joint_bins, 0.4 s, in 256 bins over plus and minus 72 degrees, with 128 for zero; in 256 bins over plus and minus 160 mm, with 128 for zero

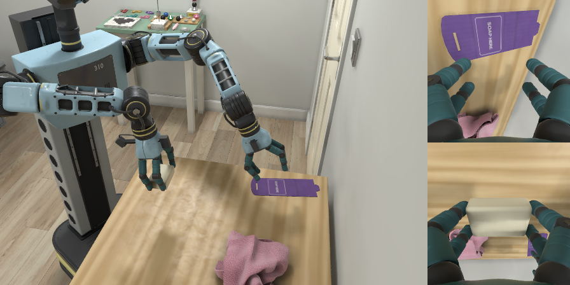R joints 122 24 -117 88 116 -69 -66, 534 -72 149, 16 11 -98, -51 86 2, 70, tips 19 -43 131, 19 44 131, -19 44 132, -19 -43 131. L joints 107 18 -122 57 -88 62 79, 701 201 95, 45 19 -88, 68 56 47, 69, tips 19 43 131, 19 -43 131, -19 -43 131, -19 43 132. Torso joints 592. Base. Camera 1162 -547 815, -55 60 -59, 74 67 0

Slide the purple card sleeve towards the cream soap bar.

128 128 128 128 128 128 128 127 128 128 128 128 128 128 128 128 128 128 128 128 125 128 127 127 126 125 130 159 128 128 128 128 128 128 128 128 128 128 128 128 128 128 128 128
